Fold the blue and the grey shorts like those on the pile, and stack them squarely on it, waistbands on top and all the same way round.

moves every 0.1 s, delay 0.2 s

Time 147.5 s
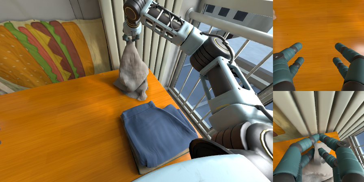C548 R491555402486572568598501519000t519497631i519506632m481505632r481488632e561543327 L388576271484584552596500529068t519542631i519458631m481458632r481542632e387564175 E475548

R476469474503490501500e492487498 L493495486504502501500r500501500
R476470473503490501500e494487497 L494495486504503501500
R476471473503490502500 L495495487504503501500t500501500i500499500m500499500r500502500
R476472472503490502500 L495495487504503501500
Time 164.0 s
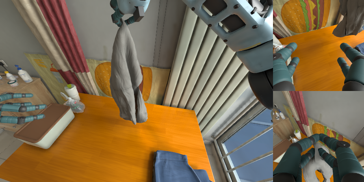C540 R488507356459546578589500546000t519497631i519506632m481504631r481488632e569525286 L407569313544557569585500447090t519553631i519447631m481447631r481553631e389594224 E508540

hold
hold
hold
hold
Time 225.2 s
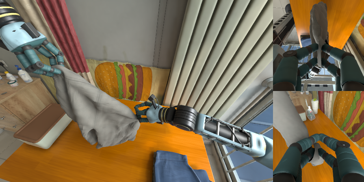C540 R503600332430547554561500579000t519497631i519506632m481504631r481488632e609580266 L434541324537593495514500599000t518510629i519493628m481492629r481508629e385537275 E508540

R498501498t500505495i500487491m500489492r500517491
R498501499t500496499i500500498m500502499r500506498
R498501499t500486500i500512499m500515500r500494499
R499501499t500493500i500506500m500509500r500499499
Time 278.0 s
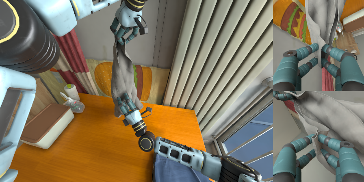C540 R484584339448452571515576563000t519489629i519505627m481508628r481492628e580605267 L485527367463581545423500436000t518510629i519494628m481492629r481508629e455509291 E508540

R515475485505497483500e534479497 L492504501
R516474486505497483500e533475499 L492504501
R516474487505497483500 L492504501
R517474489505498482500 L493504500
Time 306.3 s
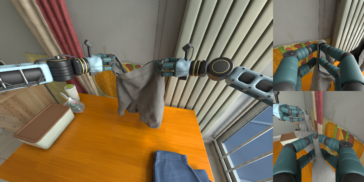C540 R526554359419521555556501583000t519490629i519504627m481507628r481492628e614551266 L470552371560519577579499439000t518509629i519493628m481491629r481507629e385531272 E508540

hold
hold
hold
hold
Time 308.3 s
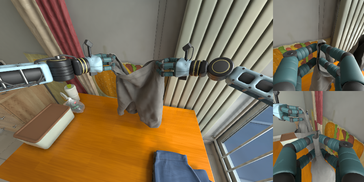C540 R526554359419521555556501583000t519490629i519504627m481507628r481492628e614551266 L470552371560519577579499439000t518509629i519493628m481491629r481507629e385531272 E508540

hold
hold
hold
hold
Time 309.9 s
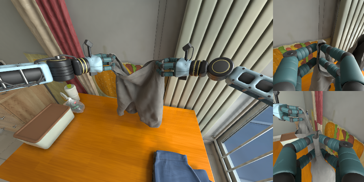C540 R526554359419521555556501583000t519490629i519504627m481507628r481492628e614551266 L470552371560519577579499439000t518509629i519493628m481491629r481507629e385531272 E508540

hold
hold
hold
hold
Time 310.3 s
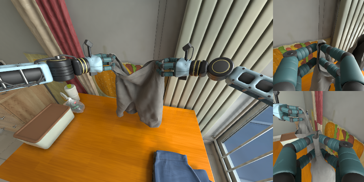C540 R526554359419521555556501583000t519490629i519504627m481507628r481492628e614551266 L470552371560519577579499439000t518509629i519493628m481491629r481507629e385531272 E508540

hold
hold
hold
hold
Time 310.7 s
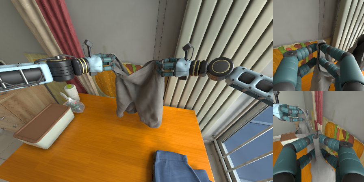C540 R526554359419521555556501583000t519490629i519504627m481507628r481492628e614551266 L470552371560519577579499439000t518509629i519493628m481491629r481507629e385531272 E508540

hold
hold
hold
R502500499 L499500499494498496500
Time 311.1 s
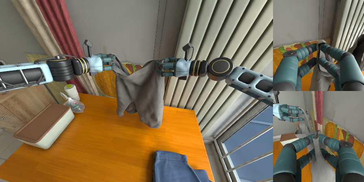C540 R526554359419521555556501583000t519490629i519504627m481507628r481492628e614551266 L470552371560519577579499439000t518509629i519493628m481491629r481507629e385531272 E508540

R503502500 L499501500488495491500
R504503500 L498502500483494487500
R505504500 L498503500481494485500
R505504500 L498503500481495485500
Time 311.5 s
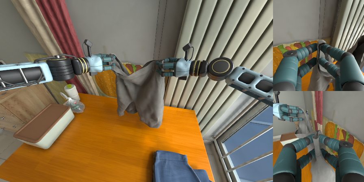C540 R526554360419521555556501583000t519490629i519504627m481507628r481492628e614551266 L470553372560521577580493440000t518509629i519493628m481491629r481507629e386530272 E508540

R505504501 L498503500481495484500
R504504501 L498503501481495484500
R504504501 L498503501481495484500e502500504
R504504501 L498503501480495484500e501504505
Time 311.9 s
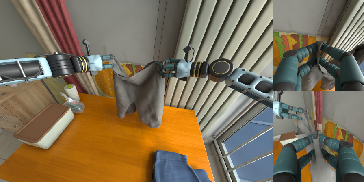C540 R528556360419521555556501583000t519490629i519504627m481507628r481492628e614552266 L469554372559527576580469449000t518509629i519493628m481491629r481507629e387528272 E508540

R504504500 L498503500480495484500
R505502500 L499502499481495483500e497513505
R505500499 L499500498481495482500
R506499499 L500499498482495482500e496518506
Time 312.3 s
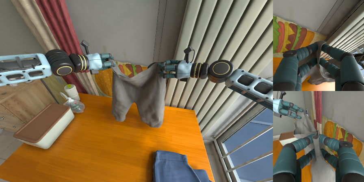C540 R529557361419521555556501583000t519490629i519504627m481507628r481492628e614554266 L468556373560533573575446462000t518509629i519493628m481491629r481507629e387528273 E508540

R506499498 L499499498482495482500
R507499498 L500499498482495482500e497516506
R507499498 L500499498482495482500
R507499498 L500499498482495482500
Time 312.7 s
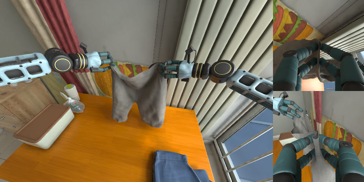C540 R531557361419521555556501583000t519490629i519504627m481507628r481492628e615554265 L468556373562535570565427479000t518509629i519493628m481491629r481507629e386533274 E508540

R507499499 L499499498482495482500
R507499499 L499498498483495482500
R507499499 L500499498483495482500
R506499498 L500499498483495482500
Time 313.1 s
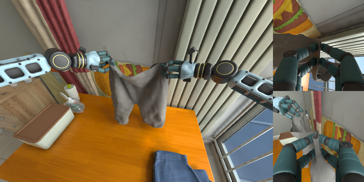C540 R533558361419521555556501583000t519490629i519504627m481507628r481492628e615555265 L468556373566536566550413498000t518509629i519493628m481491629r481507629e385537275 E508540

R506499498 L500499498483495482500
R506498498 L500498498483495482500
R506498498 L500499498482495482500
R506499498 L500499499482495481500
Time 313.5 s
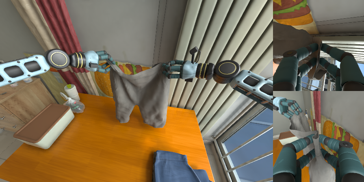C540 R535558361419521555556501583000t519490629i519504627m481507628r481492628e616555264 L468556373569535563532407517000t518509629i519493628m481491629r481507629e385538276 E508540

R506499498 L500499499482495481500
R507499499e501498499 L500499498483495481500
R506499499 L499499498484495483500
R505499499 L499499498488497487500
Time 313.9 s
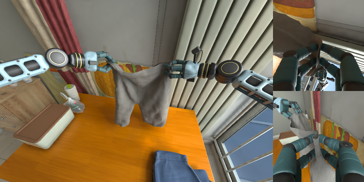C540 R537557361419521555556501583000t519490629i519504627m481507628r481492628e616556263 L468556373573533560512408536000t518509629i519493628m481491629r481507629e385540276 E508540

hold
L500499498
hold
hold
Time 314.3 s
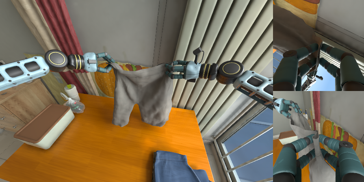C540 R538558361419521555556501583000t519490629i519504627m481507628r481492628e617556263 L468557373575530559496413550000t518509629i519493628m481491629r481507629e384542276 E508540

hold
hold
hold
hold
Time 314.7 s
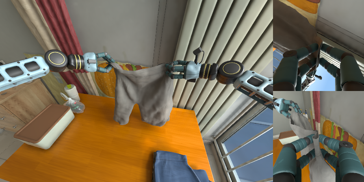C540 R538558361419521555556501583000t519490629i519504627m481507628r481492628e617556263 L468557373575530558496414550000t518509629i519493628m481491629r481507629e384542276 E508540

hold
hold
hold
hold
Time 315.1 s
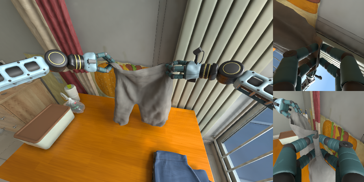C540 R538558361419521555556501583000t519490629i519504627m481507628r481492628e617556263 L468557373575530558496414550000t518509629i519493628m481491629r481507629e384542276 E508540

hold
hold
hold
hold
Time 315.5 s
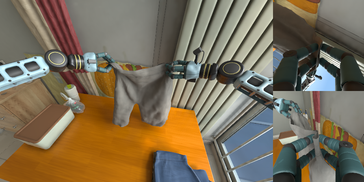C540 R538558361419521555556501583000t519490629i519504627m481507628r481492628e617556263 L468557373575530558496414550000t518509629i519493628m481491629r481507629e384542276 E508540

hold
hold
hold
hold
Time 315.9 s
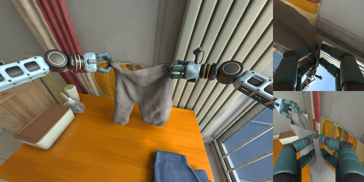C540 R538558361419521555556501583000t519490629i519504627m481507628r481492628e617556263 L468557373575530558496414550000t518509629i519493628m481491629r481507629e384542276 E508540

hold
hold
hold
hold
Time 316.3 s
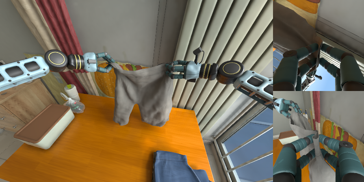C540 R538558361419521555556501583000t519490629i519504627m481507628r481492628e617556263 L468557373575530558496414550000t518509629i519493628m481491629r481507629e384542276 E508540

hold
hold
hold
hold
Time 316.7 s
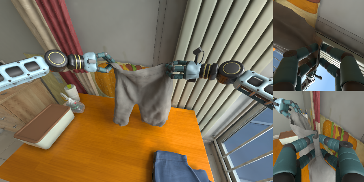C540 R538558361419521555556501583000t519490629i519504627m481507628r481492628e617556263 L468557373575530558496414550000t518509629i519493628m481491629r481507629e384542276 E508540

hold
hold
hold
hold
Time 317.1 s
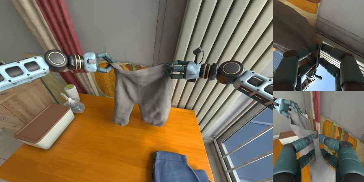C540 R538558361419521555556501583000t519490629i519504627m481507628r481492628e617556263 L468557373575530558496414550000t518509629i519493628m481491629r481507629e384542276 E508540

hold
hold
hold
hold
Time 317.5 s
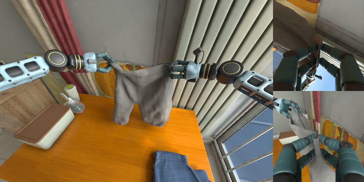C540 R538558361419521555556501583000t519490629i519504627m481507628r481492628e617556263 L468557373575530558496414550000t518509629i519493628m481491629r481507629e384542276 E508540

hold
hold
hold
hold
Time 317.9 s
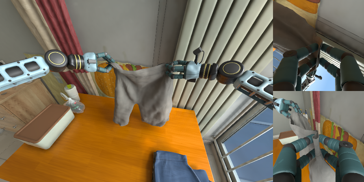C540 R538558361419521555556501583000t519490629i519504627m481507628r481492628e617556263 L468557373575530558496414550000t518509629i519493628m481491629r481507629e384542276 E508540

hold
hold
hold
hold
